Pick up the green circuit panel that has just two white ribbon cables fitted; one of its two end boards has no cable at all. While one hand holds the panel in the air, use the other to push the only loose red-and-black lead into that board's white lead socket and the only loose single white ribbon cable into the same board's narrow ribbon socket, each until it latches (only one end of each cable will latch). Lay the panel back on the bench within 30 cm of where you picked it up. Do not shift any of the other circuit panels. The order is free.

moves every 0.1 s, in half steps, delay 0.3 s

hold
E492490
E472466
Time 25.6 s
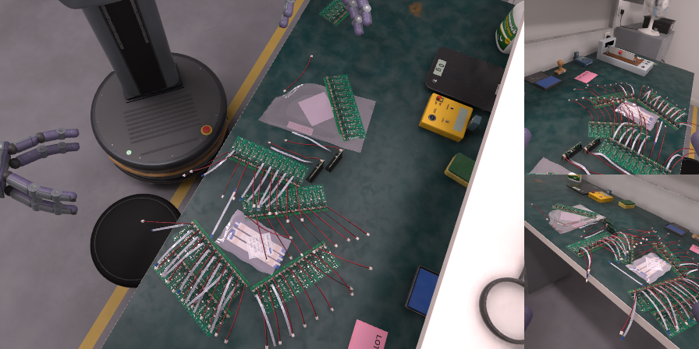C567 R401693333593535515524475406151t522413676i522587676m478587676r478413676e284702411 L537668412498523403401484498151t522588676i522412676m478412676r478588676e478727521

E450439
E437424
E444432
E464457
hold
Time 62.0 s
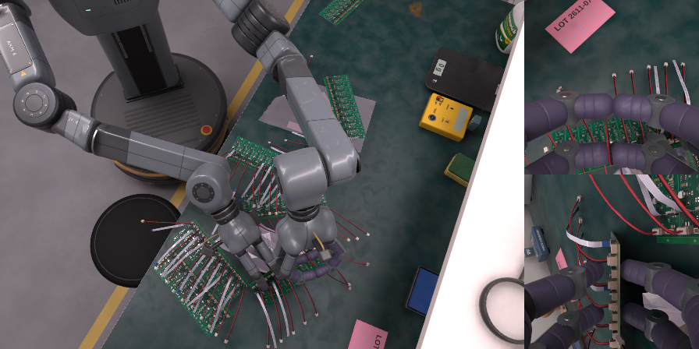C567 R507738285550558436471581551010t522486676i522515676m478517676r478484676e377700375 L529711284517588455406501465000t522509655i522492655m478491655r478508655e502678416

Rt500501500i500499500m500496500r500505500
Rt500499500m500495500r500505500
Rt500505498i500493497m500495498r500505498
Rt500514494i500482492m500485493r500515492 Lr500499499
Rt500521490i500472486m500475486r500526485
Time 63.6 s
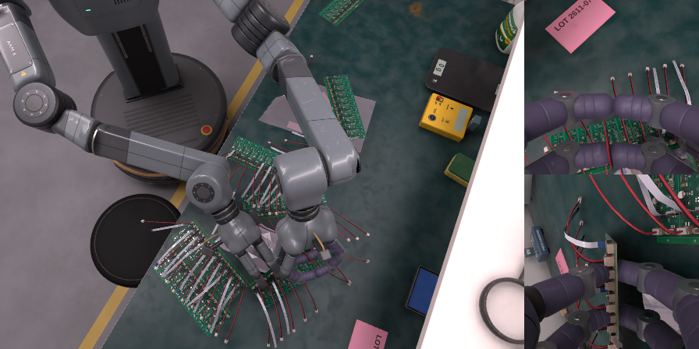C567 R507738285550558436471581551000t522493675i522509675m478510674r478493674e377699375 L529711284517588455406501465001t522511656i522491655m478489655r478509655e502678416

Lt500505498r500506500
hold
hold
hold
Lm500501500r500499500
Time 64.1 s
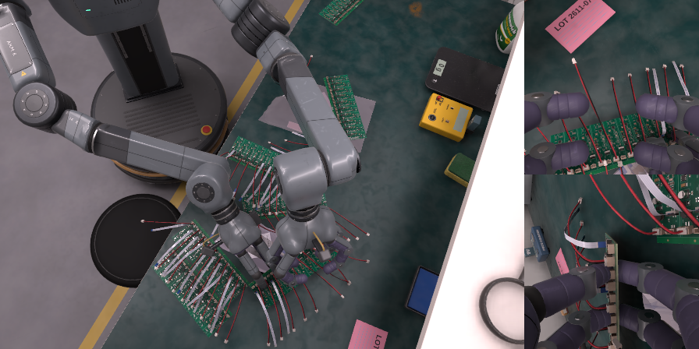C567 R507738285550558436471581551000t522494674i522509675m478510674r478494674e377699375 L529711284517588455406501465036t522528656i522472656m478472656r478528656e502678416

hold
hold
L523478523500492500500t500491500i500508500m500508500r500492500
L548456547502484501500t500497499i500504498m500504498r500496498
L557448558502482501500t500490495i500517492m500516492r500484492
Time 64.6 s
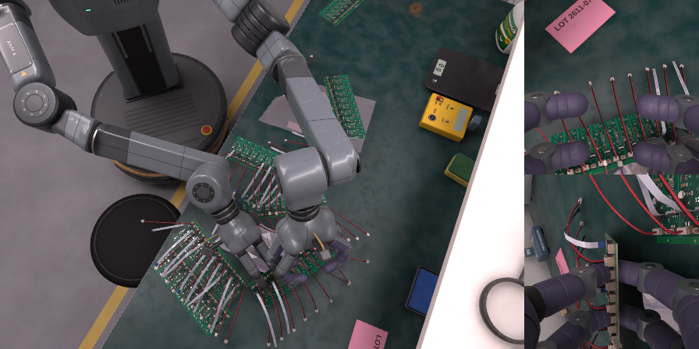C567 R507738285550558436471581551000t522494674i522509675m478510674r478494674e377699375 L529711284517588455406501465036t522528656i522472656m478472656r478528656e502678416

R502496501498500499500 L554450556502482501500t500499500i500505500m500505500r500495500
R503492492497500498500 L550454554502482501500t500499502e529496525
R507488486495500497500 L549456555502480501500t500501503i500498504m500498504r500502504
R511484483493500495500 L549462563503480502500t500498501m500500502
R510480485493500495500 L548464569503478502500t500493497i500511495m500511495r500489495
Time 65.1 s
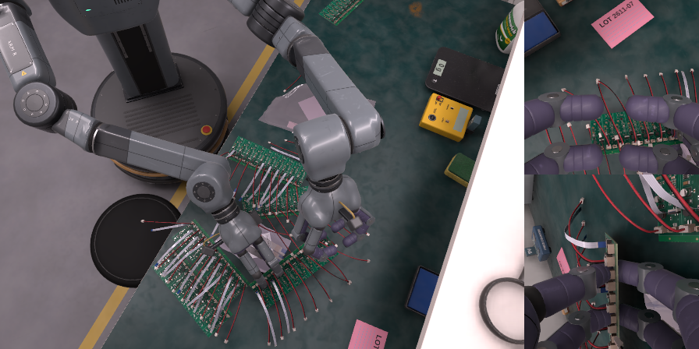C567 R507737284551557435472582550000t522494674i522509675m478510674r478494674e377700375 L543698298523588459413500450018t522520655i522483654m478483654r478517654e512678424

R510478485493500495500 L542472573503478502500t500484491i500523486m500524486r500476486
R507474486492500494500 L539476575503478502500t500500501i500498501m500498501r500501501
R506470487490500493500 L539480578503476502500
R504462491488500492500 L539478578503476502500e533492544
R505458493488500492500 L539478578505476503500m500495502e530486545
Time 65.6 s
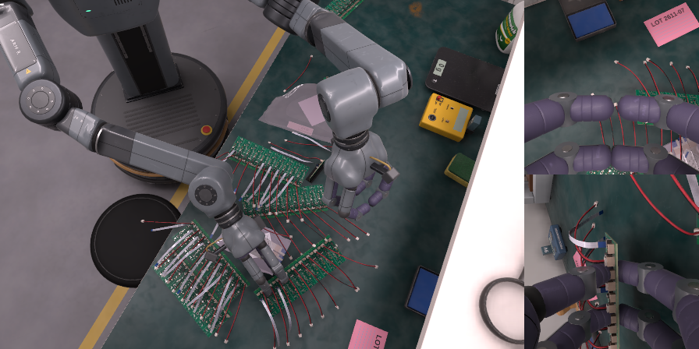C567 R510731279553551432475586544000t522494674i522509675m478510674r478494674e381698377 L556690318530589466425500434000t522511651i522495649m478492651r478508651e522678434

R505456493488500492500 L538478579505476503500r500502501e527488542
R506456492487500491500 L538480579505476503500
R504462491488500492500 L538480572505478503500e522484539
R502476494493500495500 L523486545503488502500e515482527
L507496515502496501500
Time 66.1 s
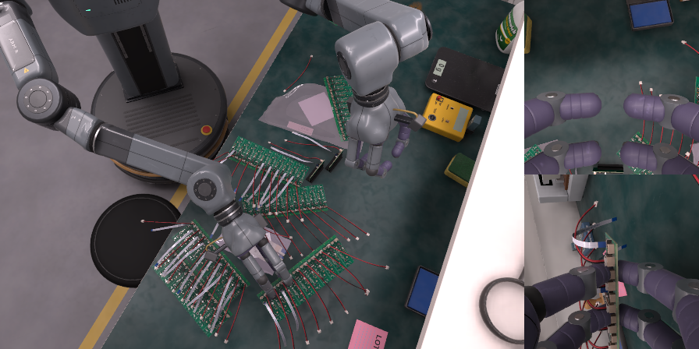C567 R512720277556539427481592534000t522494675i522509675m478510674r478494674e380697376 L567684340534591476443500418016t522518656i522482656m478482656r478517656e530676447

hold
hold
hold
L499498502
R499498502 L499498502
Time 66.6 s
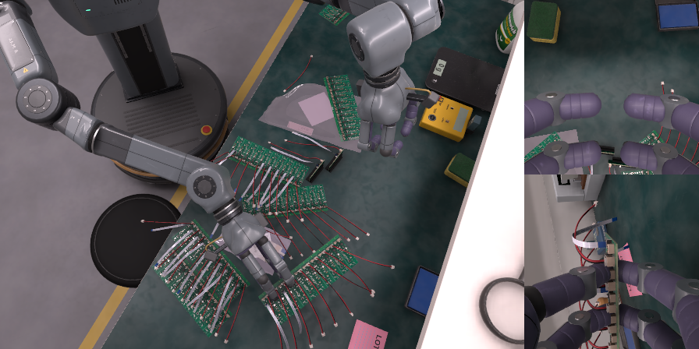C567 R512717276557536426483593532000t522494674i522509675m478510674r478494674e380697376 L570683346534592479447501415017t522518656i522482656m478482656r478517656e532674451

R499498502 L499498502
L499498502
hold
hold
R489492509502488497500 L489514531501486503500
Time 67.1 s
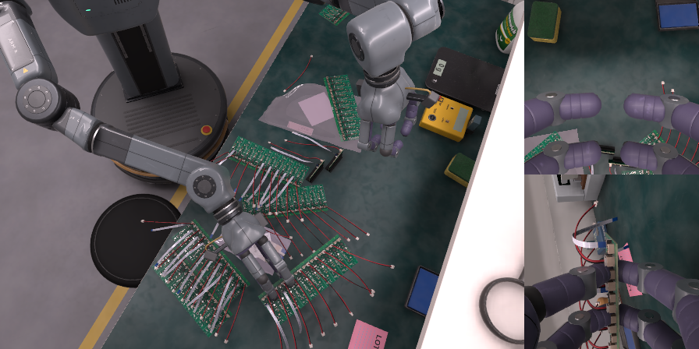C567 R512717276557536426483593532000t522494675i522509675m478510674r478494674e380697376 L570682346534592479447501415017t522518656i522482656m478482656r478517656e532674451

R476486520505476493500 L478528560501472506500
R467482523506474492500 L476530571500468507500
R470480526506472492500 L475530572502468508500e519510557
R473482522506472492500 L478534572503468509500e518502556
R473484522506472492500 L478534572503468509500e514508553
R471486524507472493500 L476534571503468509500e513500555
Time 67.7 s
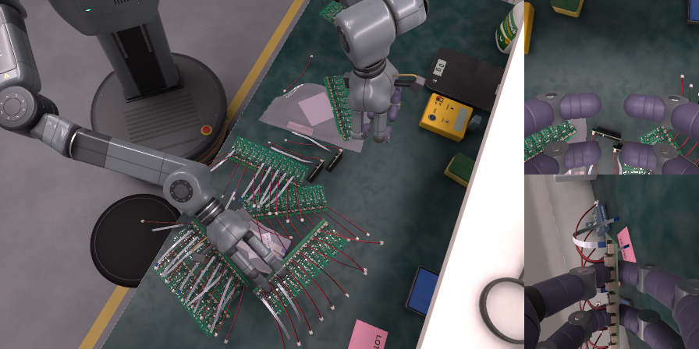C567 R507713281571535439482593532000t522494674i522509675m478510674r478494674e363696370 L565689361534593487468499405017t522518656i522482656m478482656r478517656e537678462

R473482522507472493500 L475532568503470509500e512492557
R475484522505474493500 L479528563502472508500
R481488524506476495500e469410489 L483526556502474508500
R487492523506480495500i500445453r500550458e486384493 L486524549503478507500e504500534
R491496523505484496500e508372503 L486518539503482507500e499508526
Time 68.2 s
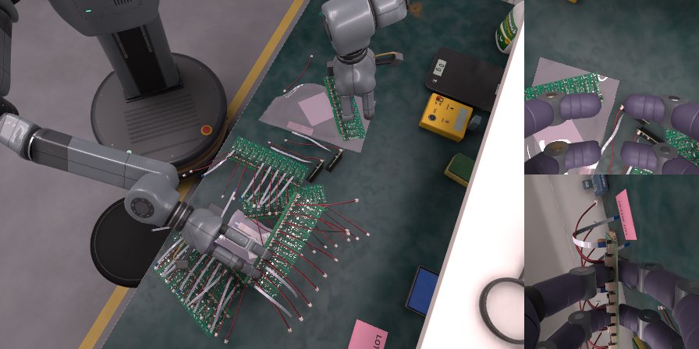C567 R500709288586531461481593532000t522494674i522509675m478510674r478494674e347686365 L559698380530595497496498400017t522518656i522482656m478482656r478517656e540678478

R485502511504488498500e524374511 L487518530502486504500
R479492498501492498500e522394517 L488512525501488503500
R479494503501492498500 L488514528502488504500
R484498513504488498500 L482514529501486506500
R482500519505482496500 L473526542499478504500
